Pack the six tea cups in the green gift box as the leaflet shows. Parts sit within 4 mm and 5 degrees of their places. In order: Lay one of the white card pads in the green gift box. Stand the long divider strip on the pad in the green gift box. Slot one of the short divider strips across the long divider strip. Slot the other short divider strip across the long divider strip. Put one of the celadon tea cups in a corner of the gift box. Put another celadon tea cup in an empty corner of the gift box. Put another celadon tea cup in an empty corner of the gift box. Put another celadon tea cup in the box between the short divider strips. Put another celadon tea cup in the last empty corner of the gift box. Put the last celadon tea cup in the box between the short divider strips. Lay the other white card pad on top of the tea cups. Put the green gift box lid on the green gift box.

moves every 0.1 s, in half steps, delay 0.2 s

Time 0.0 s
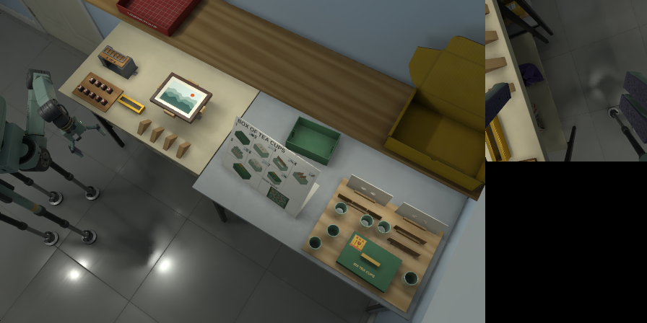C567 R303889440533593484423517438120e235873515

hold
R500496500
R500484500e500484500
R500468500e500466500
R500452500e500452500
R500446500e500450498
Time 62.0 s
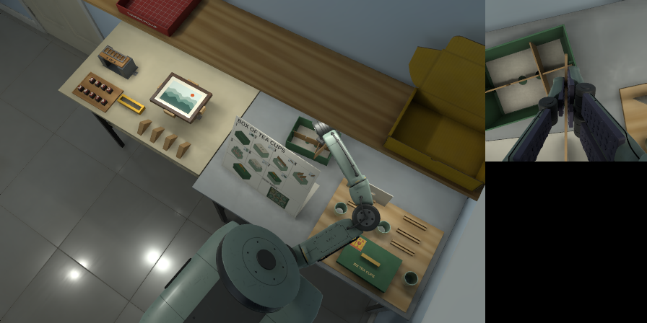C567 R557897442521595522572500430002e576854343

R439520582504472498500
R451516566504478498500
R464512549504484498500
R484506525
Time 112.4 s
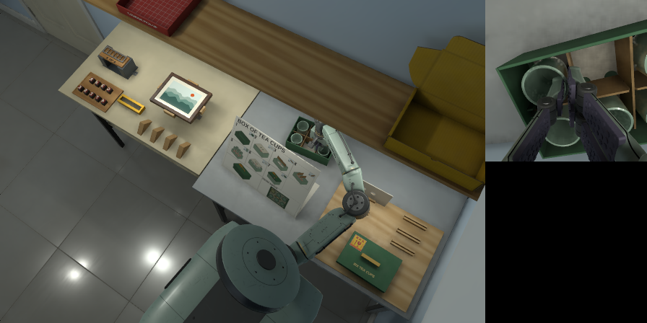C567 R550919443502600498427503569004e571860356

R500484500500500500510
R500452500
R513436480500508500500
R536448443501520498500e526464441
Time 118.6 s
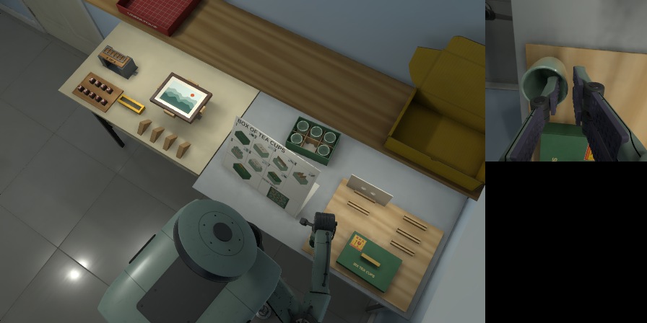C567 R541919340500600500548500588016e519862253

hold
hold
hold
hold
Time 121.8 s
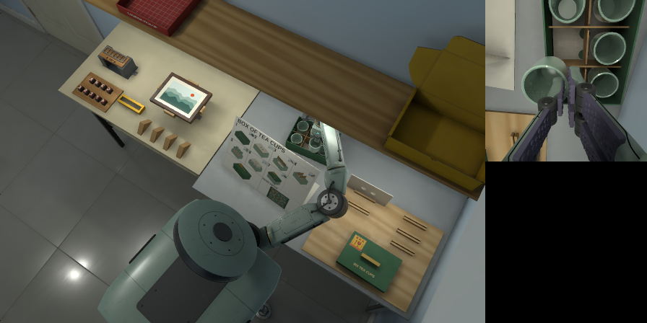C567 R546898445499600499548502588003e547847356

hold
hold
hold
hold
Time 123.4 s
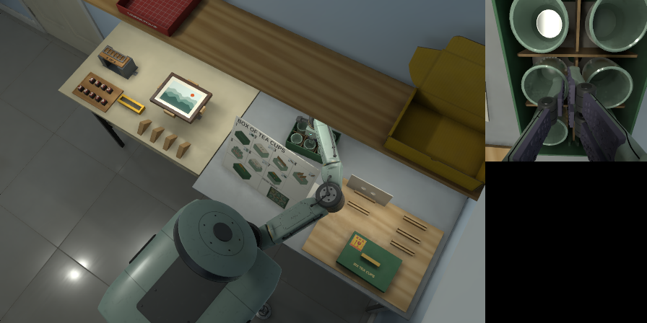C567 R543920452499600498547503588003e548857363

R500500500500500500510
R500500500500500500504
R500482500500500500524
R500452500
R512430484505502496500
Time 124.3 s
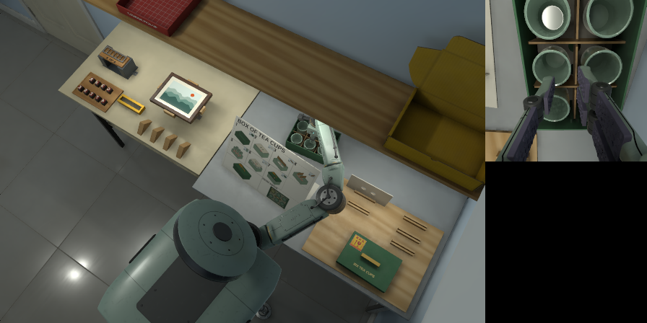C567 R546908448502600502548497587030e549852357

R568468411523504486500e511494360
R568470408522504488500e503504365
R569474409521504490500e494510371
R571476407519504488500e487516375
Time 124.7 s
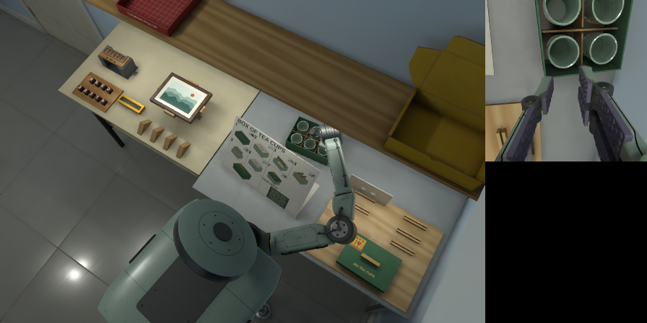C567 R559899430514597521549475583030e554850328

R572478406516504489500e482524382
R570482405514502492500e478526393
R570486405513502494500e473530400
R568490408510502495500e472532414
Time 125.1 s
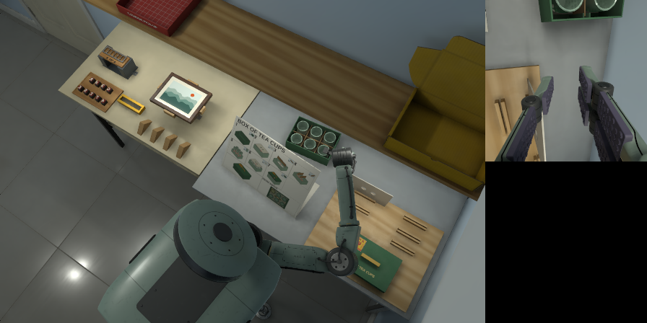C567 R573894411522592533549460578030e552854302

R566492411508502495500e474532429
R559496422e478526446
R542498441e483516463
R525500464
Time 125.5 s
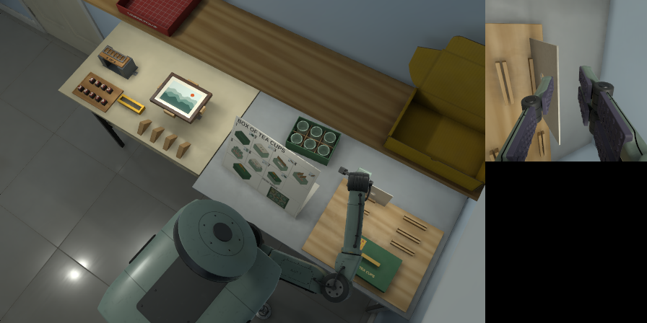C567 R588892392526588540548452573030e546860283

R512500484
hold
hold
R500500500
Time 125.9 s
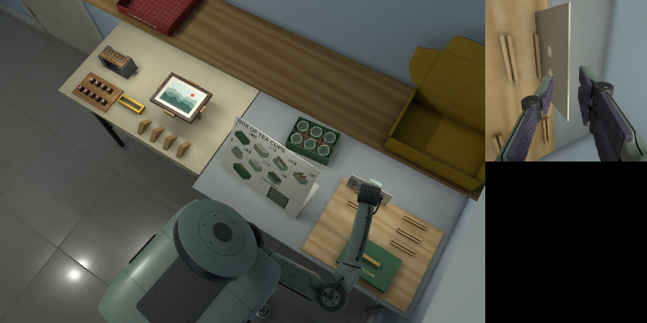C567 R594891383526587541548451573030e544863278

R501502503496500502490
R505506508489500507500
R509512513480500513500
R509516515475500517500
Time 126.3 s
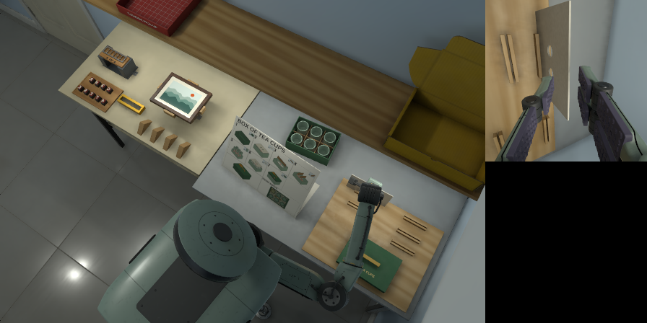C567 R594892383525588539548453574027e544862279

R511518516471500520500
R511518516469500518500
R511516516470500517500e522472585
R509514515473500516500
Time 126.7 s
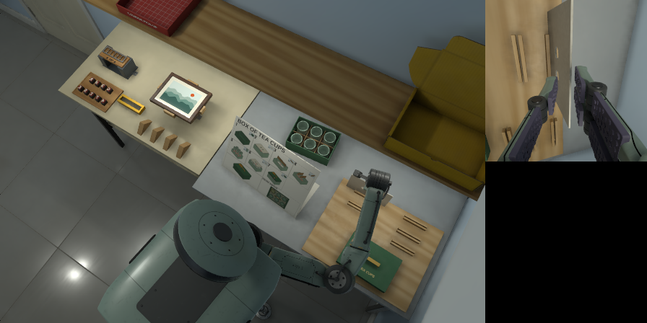C567 R596895386514596522553474581020e549858291

R507516511477500514496
R505526508481500512500
R503536502485500509500
R502540501489500507500
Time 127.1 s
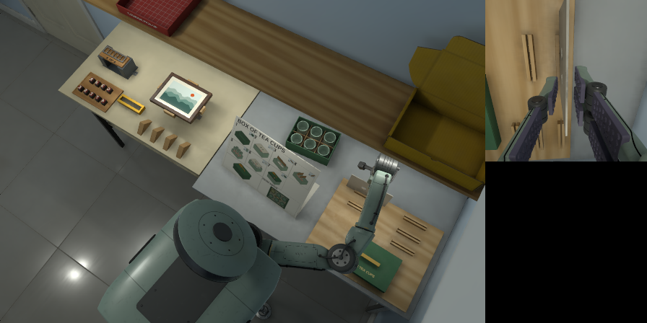C567 R598898389503600505554495584018e553854307

R500530500492500505500
R500514500
hold
hold
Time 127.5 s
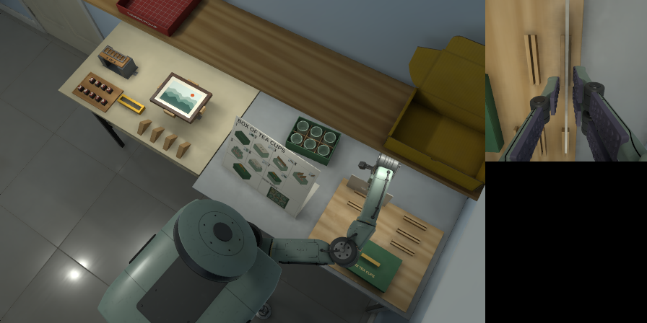C567 R598905389498600497555504584016e555857313

R500500500500500500484
hold
hold
hold
hold
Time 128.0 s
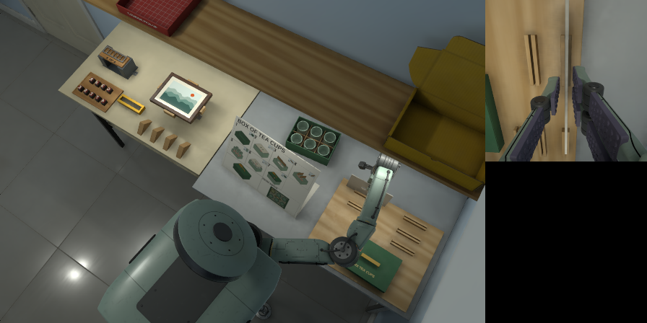C567 R598905389498600497555504584013e555857313

hold
hold
hold
R500488500
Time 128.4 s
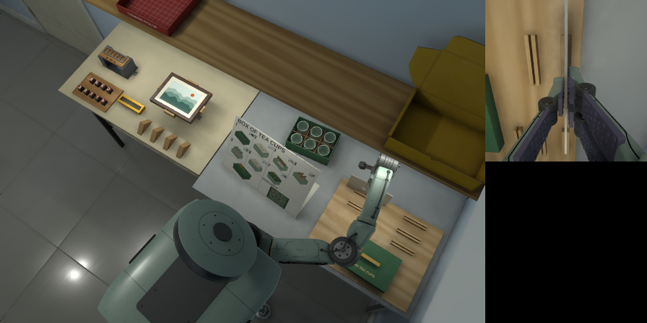C567 R598905389498600497555504584002e555857313

R499468502
R495454508504500493500e490472496
R487454518513498482500e487472473
R476460527522498476500e486478455
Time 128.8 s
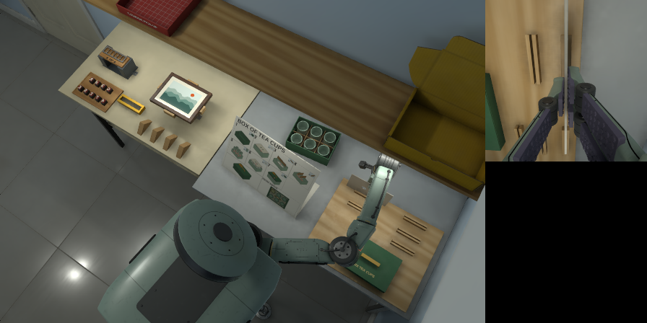C567 R598902390498600497555503584002e555856314

R465464540527496472500e485488448
R456468550529496473500e486488455
R447470561529494473500e488490466
R436470571529494476500e491492480
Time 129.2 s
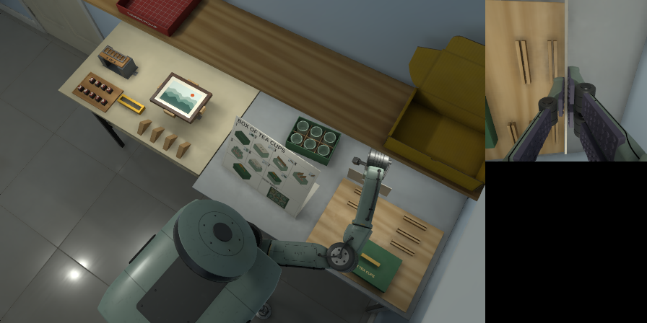C567 R594894395513599510552484584002e552851307

R426472579529494480500e497494498
R423476581524494489500e510512518
R420480582519492496500e519524538
R420486584516494501500
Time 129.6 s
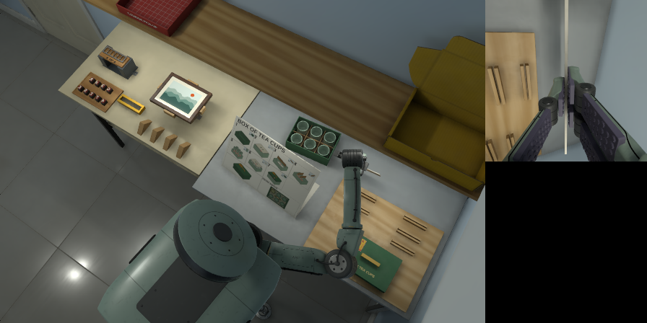C567 R581888409529591530544459580002e550849303

R418490585513494501500
R419494583512496503500
R420502582512496503500e504492564
R421512583511498502500e501490569
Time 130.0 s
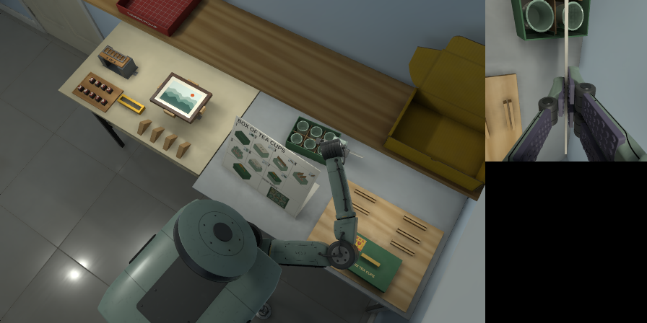C567 R565884426529586542540450576002e553852313

R424520579509498501500e498492570
R438522565
R453520548504498500500
R472514529
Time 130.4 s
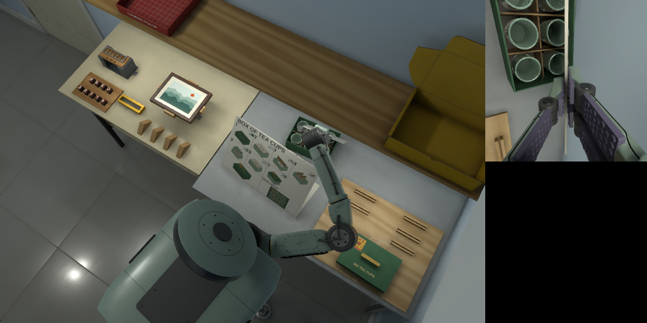C567 R549886443527584548540445573002e554850327

hold
hold
hold
hold
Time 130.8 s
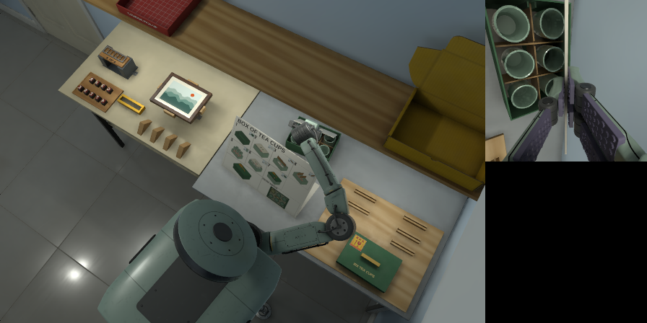C567 R542890450527583550539444573002e554851334

R502510504
R503520507
R504526509
R505522508501500498516e502504501
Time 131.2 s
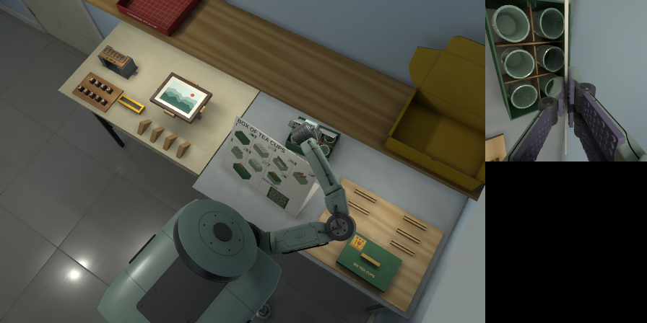C567 R542890450527583550539444573002e554851334

R502514504
R500504500500500500500
hold
R502500501
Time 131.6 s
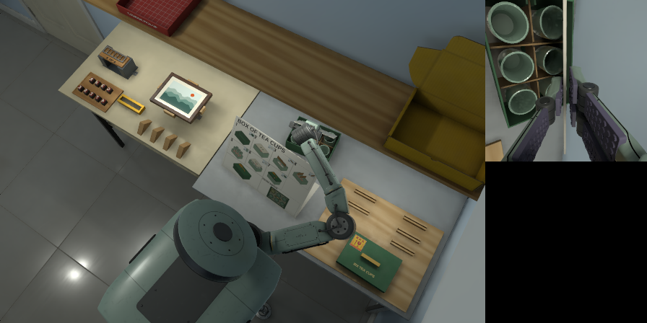C567 R543894451527582550539443572011e554853335

hold
R500500500500500500524
R498502496492500505500
R495506492486500508500
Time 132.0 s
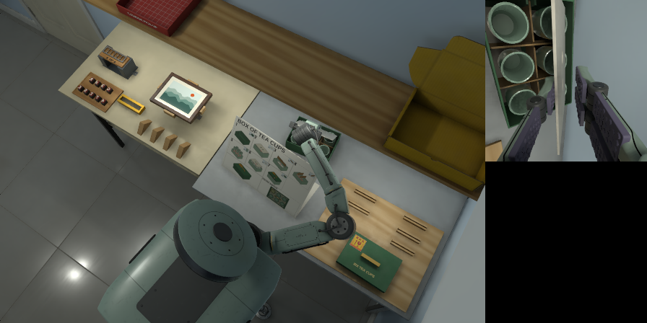C567 R543894451527582550539443573022e554853335

R495516490480500509500
R492526486479500510500
R491532485478500512500
R492534486479500510500
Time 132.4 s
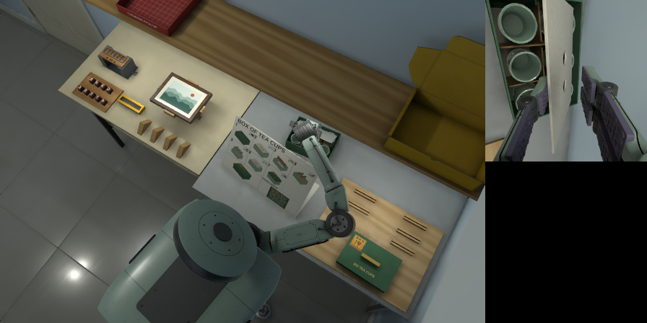C567 R542896450523587543541451577041e554853338

R494536487479500510500e498506522
R493536489479500510500e498506522
R495532490481500512500e498508522
R494530491482500510500
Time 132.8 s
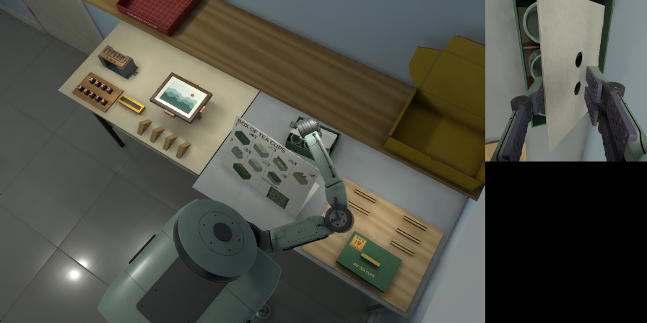C567 R540903447516594529545467583046e554854342

R497526493485500509500
R496522495487500506500
R499516497490500505500
R499516497491500504500
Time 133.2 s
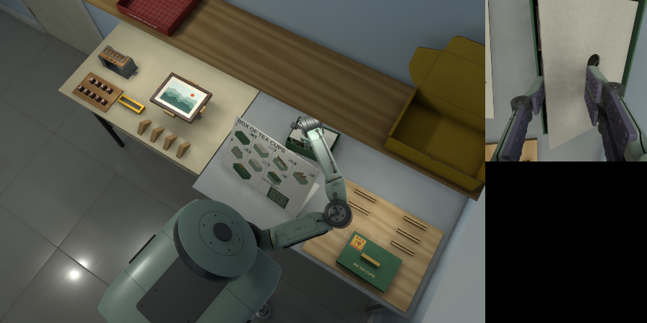C567 R539909445509598517546481586046e553856347

R501516498492500505500
R498516499492500505500
R500510500493500503500
hold
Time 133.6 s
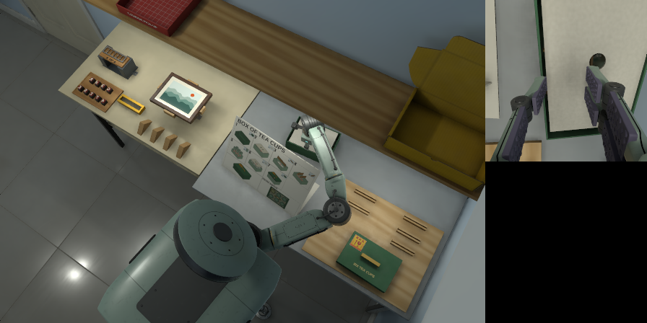C567 R539912445506599510547488588046e553858350

hold
hold
R498500496
R496498495500500500490
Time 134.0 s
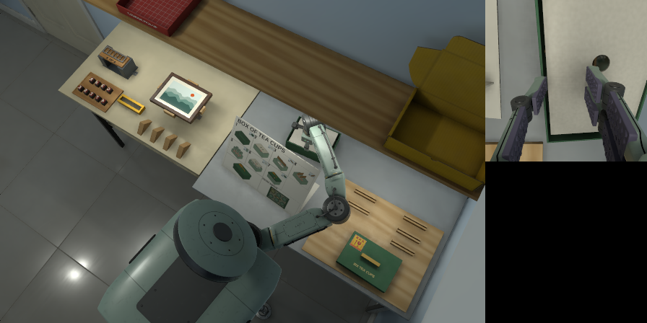C567 R539914445504600507547491588046e553859351

R498482496
R503466492
R516452467500502504500e503476466
R532448438498504506500
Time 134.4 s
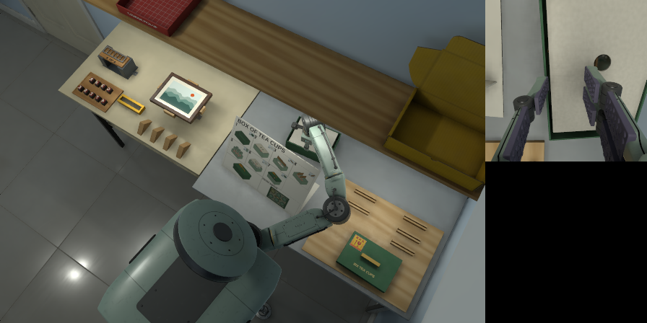C567 R539912444504600507547491588039e553858351

R547452414497504508500
R551462405497504508500
R553470401499504509500e509496404
R553474401499504509500e503496402
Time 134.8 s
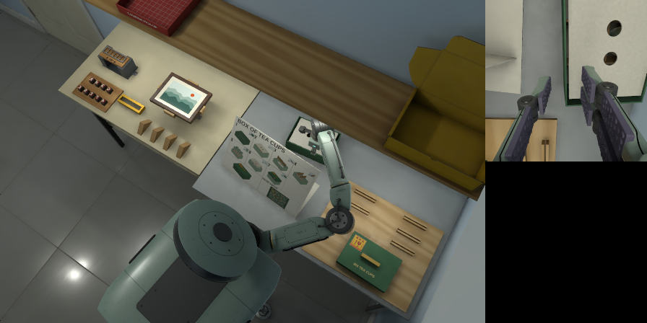C567 R546902431500600507549494587036e554855340

R553476398498504506500
R554480397498504506500
R552486400500504504500
R553492398501504506500e487512409
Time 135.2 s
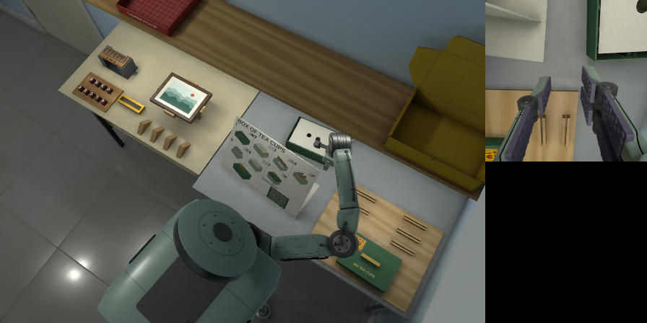C567 R556896410496600507552496585036e555854320

R552496396e482512408
R551498397502502504500e479516413
R550502399
R549508396502504501500e467506418
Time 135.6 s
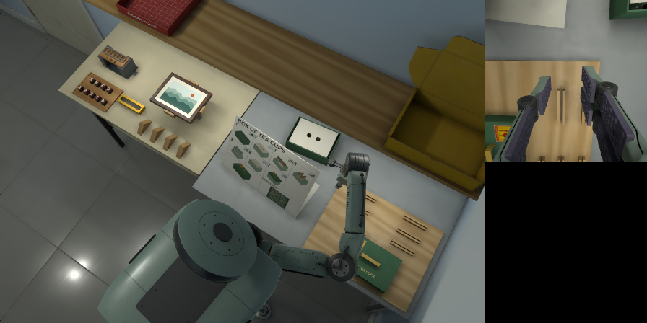C567 R567895389493599508554497584036e553857301

R548512395502504501500e459490419
R546514394503504502500e458498424
R545518396e465520433
R544522393502502501500e468528439
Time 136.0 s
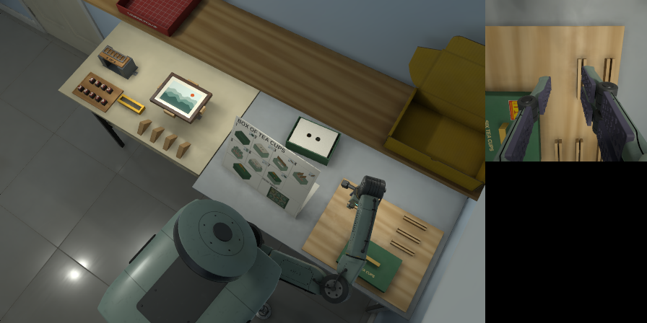C567 R577896368492599511556496583036e546859284

R539524394502502501500e465528443
R535524397e462522445
R534526394502500501500e453498447
R531526394e457490456
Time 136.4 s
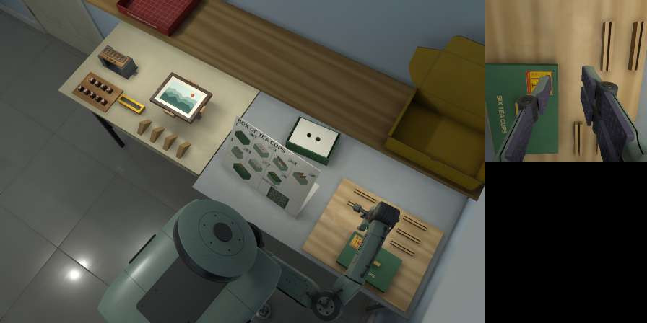C567 R585901346491599513557494582036e539864271

R529526395e463502462
R524524402500502500500
R519518425
R511514445
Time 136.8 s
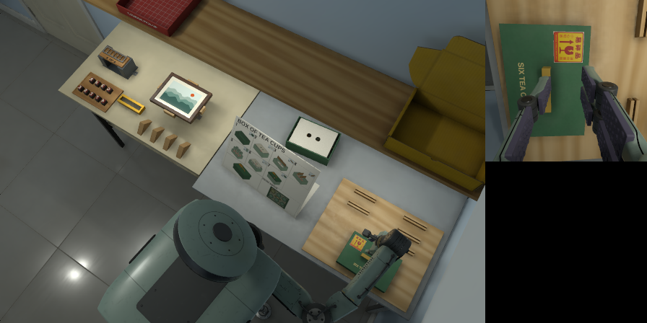C567 R591906325490598514557494582036e530864261

R505508473
hold
R500500500
R500500500
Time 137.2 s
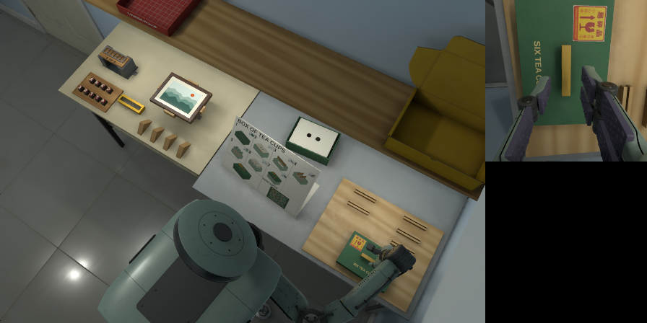C567 R594908315490598515558494581036e526867257

R500504500499500502496
R501522503500500507500
R500544507500500514492
R499556509502500515500e520524513
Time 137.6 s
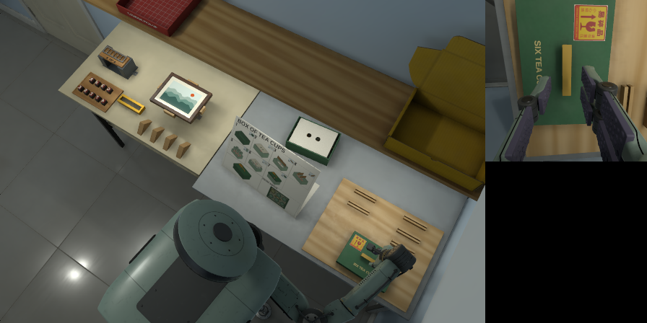C567 R593909315489598514558495582034e526867257

R496552510501500513500
R493542507500500507500
R493534507
R496520502
